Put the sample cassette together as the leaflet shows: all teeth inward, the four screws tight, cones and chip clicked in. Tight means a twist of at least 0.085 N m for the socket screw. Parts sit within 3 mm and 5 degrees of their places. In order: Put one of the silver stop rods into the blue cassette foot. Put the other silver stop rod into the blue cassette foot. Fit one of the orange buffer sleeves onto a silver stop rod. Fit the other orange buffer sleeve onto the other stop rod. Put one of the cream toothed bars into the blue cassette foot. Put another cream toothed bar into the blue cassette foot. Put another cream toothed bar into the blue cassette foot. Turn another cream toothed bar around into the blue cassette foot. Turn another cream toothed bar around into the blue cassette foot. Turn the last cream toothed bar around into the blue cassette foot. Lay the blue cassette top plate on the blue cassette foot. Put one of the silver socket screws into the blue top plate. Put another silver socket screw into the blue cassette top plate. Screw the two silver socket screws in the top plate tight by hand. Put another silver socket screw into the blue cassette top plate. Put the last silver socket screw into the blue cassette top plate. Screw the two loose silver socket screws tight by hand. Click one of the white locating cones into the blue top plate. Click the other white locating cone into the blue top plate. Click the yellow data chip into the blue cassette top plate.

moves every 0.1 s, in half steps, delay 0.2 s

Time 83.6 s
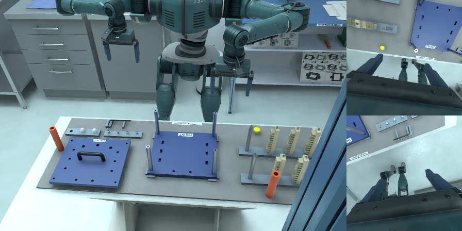C542 R439664513500600501402500518110e380620558 L540668458500600500402500518110e601618502

hold
B505500502
B517499506
B533498511
B547498516
B555498519
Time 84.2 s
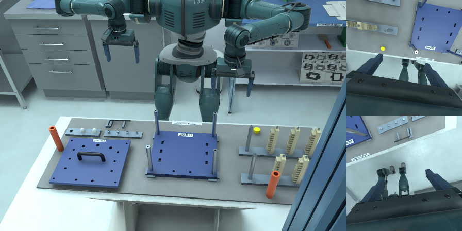C542 R439664509500600500401500517110e380620554 L541667455500600499401500517110e601618500

B556498520
B551498518
B541499514
B526499509
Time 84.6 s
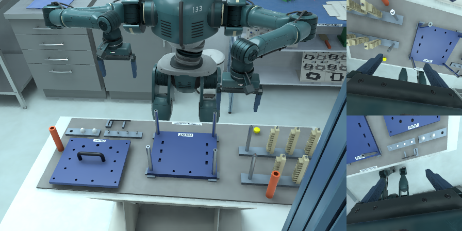C542 R439664482500600501401500512110e377620527 L543668434500600500401500512110e601618484

hold
hold
hold
hold
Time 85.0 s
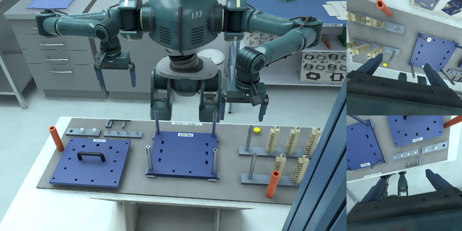C542 R440664471500600501400500509110e377620511 L545668425500600500400500509110e602618475

hold
hold
hold
R475508492500500500460 L509512508500500500460
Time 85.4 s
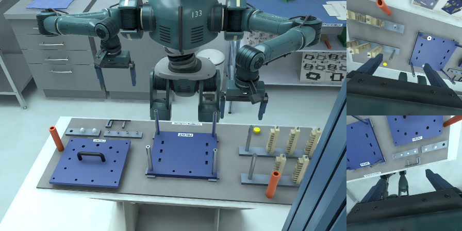C542 R440664472500600501400500509110e377620512 L545668426500600500400500509110e602618475

R447520478500500500460 L518528516500500500460
R420530468500500500460 L530550526500500500460
R404536462500500500460 L539564531500500500460
R392540457500500500461 L545580536500500500460
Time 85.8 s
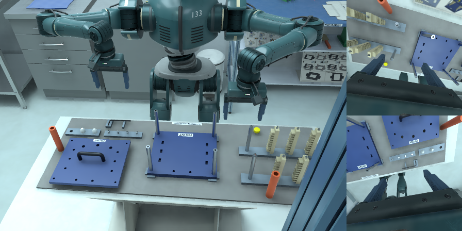C542 R432667469501600501400500509095e375622515 L547671428500600500400500510094e604620476

R386544455 L544586535500500500460
R384544453 L536584528500500500464
R384544453e494510516 L526574519
R384542453e498506506 L512560510
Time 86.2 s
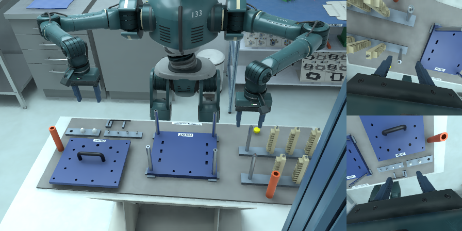C542 R410676460501600501400501509059e371628523 L556688436500600500400500510058e613627483

R389540455e501506496 L505546504
R400540459499502502500 L500530500
R417536465 L501516498
R443536475 L500506500
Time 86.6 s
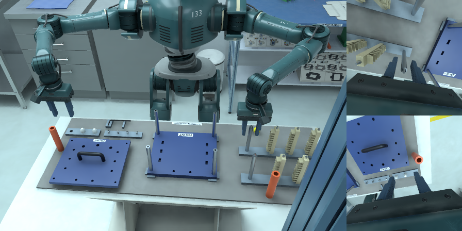C542 R386684451501600501400501509052e370630524 L559700438500600500400500510036e616632486

R468536485
R488528492
R497518497
hold
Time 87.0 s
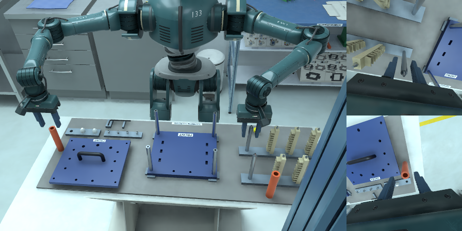C542 R375692447500600501401500510052e371632521 L559701438500600500400500510036e615632485

hold
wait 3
L500502503500502500500
L502504504502502501464
hold
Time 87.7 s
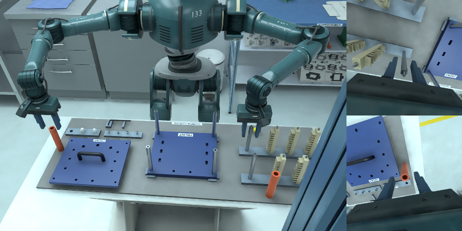C542 R375694447500600500401500510052e371632521 L558701438500600500400500510036e615632485

hold
hold
hold
hold
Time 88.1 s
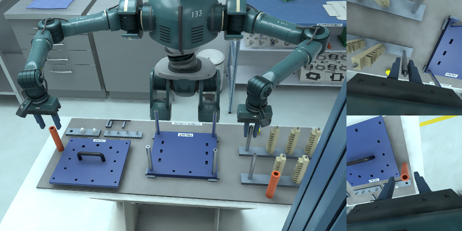C542 R375693447500600500401500510052e371632521 L559702438499600501401499511017e616633486

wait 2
L500486500
L497472500
L493454499
L481448494e488472490
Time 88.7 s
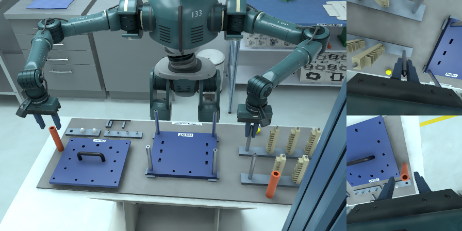C542 R375693447500600500401500510052e371632521 L559701438499600501401499511013e616632486

Re497498500 L452450482e463472466
L420462471
L392478463
L378494458
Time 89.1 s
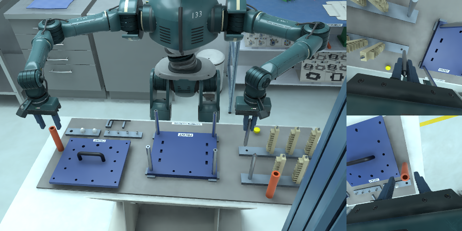C542 R375694447500600500401500510052e371633521 L554691437499600500401499511013e613628483

L370498455
L369500456
L369500456497500500500
L372502456
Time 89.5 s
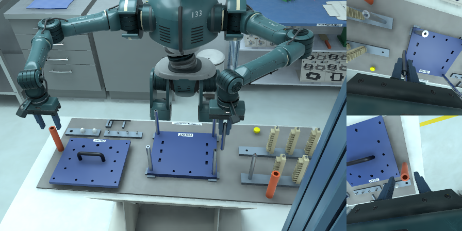C542 R375694447500600500401500510052e371632521 L530688428500600501401500511013e593627469

L381502458
L392500463
L414500468
L436502477
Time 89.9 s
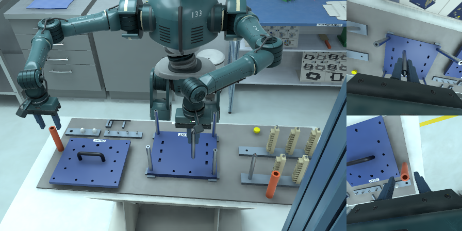C542 R375694447500600500401500510052e371632521 L503689419500600501401500511013e566628460

L463506484
L487508491
L498506496500500500500
hold
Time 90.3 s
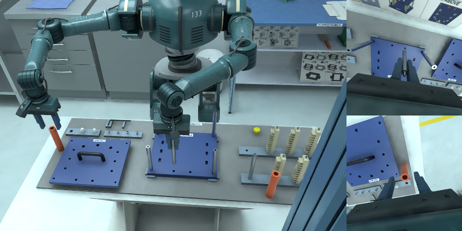C542 R375694447500600500401500510052e371632521 L489689414500600500401500511013e548630461

hold
hold
hold
hold
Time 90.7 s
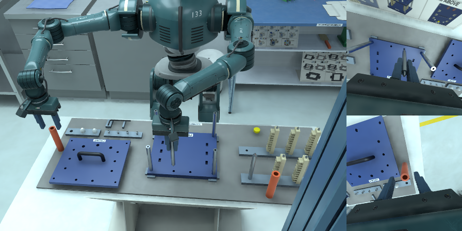C542 R375693447500600500401500510052e371632521 L489690414500600500401500511013e547630461

L500516503
L499534504
L500540503
L500534500
L500530500
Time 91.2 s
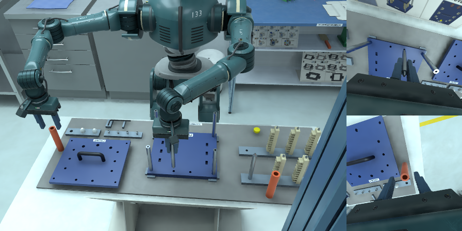C542 R375693447500600500401500510052e371632521 L489694414500600500401500510013e547632461

L500524500
L500514500
hold
hold
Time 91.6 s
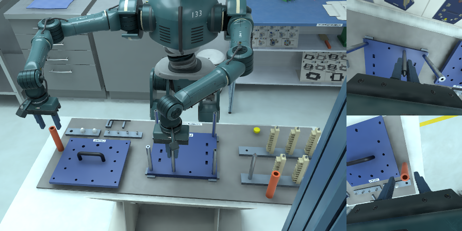C542 R375693447500600500401500510052e371632521 L489700414500600500401500511013e547635461

hold
hold
L500500500500500500518
hold
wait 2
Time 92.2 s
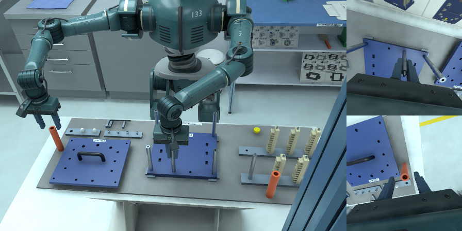C542 R375693447500600500401500510052e371632521 L489700414500600500401500511013e547636461

hold
hold
L500494500
L500480500
L502460501
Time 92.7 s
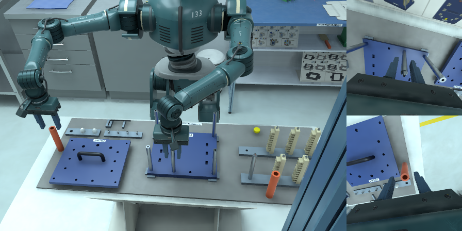C542 R375693447500600500401500510052e371632521 L489700414500600500401500511031e547636461

L504440501
L514426499500500500505
L528420495
L551432493
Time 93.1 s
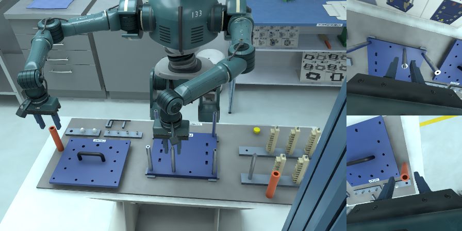C542 R375693447500600500401500510052e371632521 L489693414500600500401500511031e548632461

L577458490e568470500
L598482487
L614494484
L622500484
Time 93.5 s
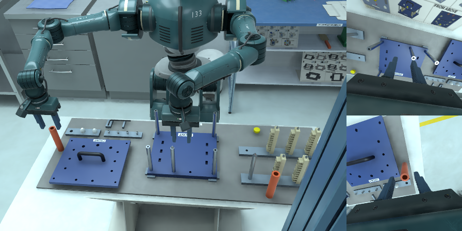C542 R375693447500600500401500510052e371632521 L499679413500600500401500511036e558624460

L628500483
L626502485
L625508483
L617524484
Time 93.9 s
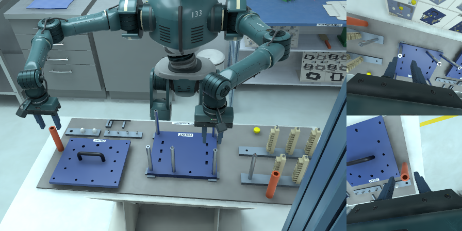C542 R375694447500600500401500510052e371632521 L524679410500600500401500511036e577624463

L602544485
L577562490
L551574493
L527572497
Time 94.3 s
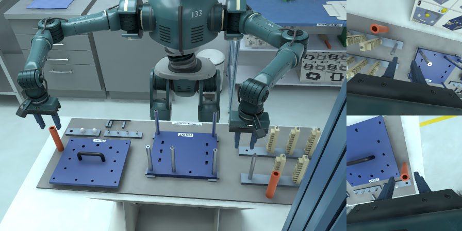C542 R375693447500600500401500510052e371632521 L548683406500600500401500511036e592627468

L511560496
L501542498
L500526500
L500512500
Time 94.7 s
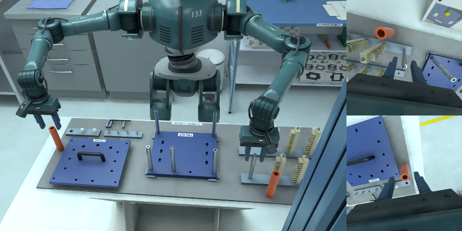C542 R375693447500600500401500510052e371632521 L556698406500600500401500511036e595633469

hold
hold
hold
hold
hold
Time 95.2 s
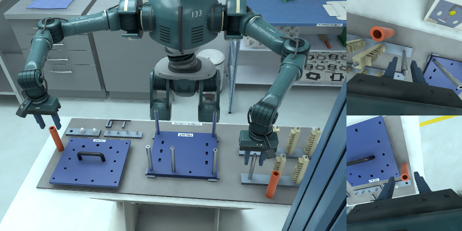C542 R375693447500600500401500510052e371632521 L555701406500600500401500511036e594635469

L500502500
L500504503502500501464
hold
hold
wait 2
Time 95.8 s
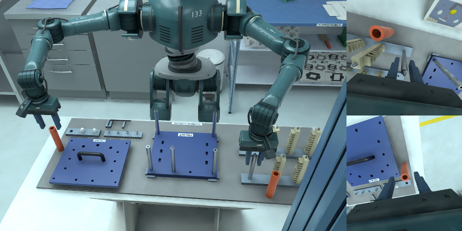C542 R375693447500600500401500510052e371632521 L555702406500600501401500511022e594635469

hold
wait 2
L500488500
L500474500
Re501500498 L496456502e503472503
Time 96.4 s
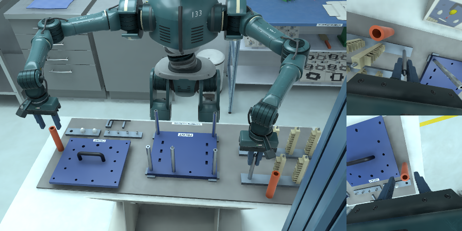C542 R375693447500600500401500510052e371632521 L555701406500600501401500511013e594635469

R500500500 L485446508
L459448523
L432462536
L404478547
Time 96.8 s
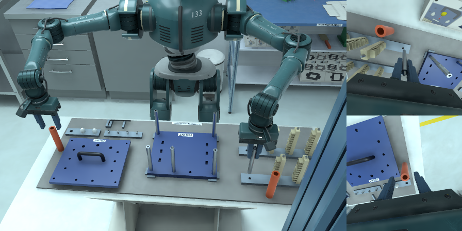C542 R375693447500600500401500510052e371632521 L553692407500600501401500510013e595631469

L389490550500500500500
L377498536
L375500517
L383502495
